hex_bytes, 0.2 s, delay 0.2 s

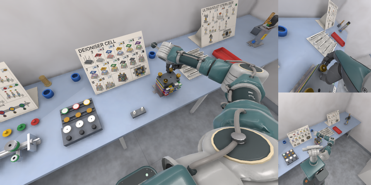R 200 579 578, 1 100 1, 79 -1 62, 30, tips 15 24 124, 24 69 125, 6 69 126, -10 41 61, -22 40 55. Base. Head -27 55. Camera 712, 0 82 57, 100 0 0

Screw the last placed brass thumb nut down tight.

7FD80580A7FC7F2339AFA80080080080080080080080080080180D807800800800800800800800800
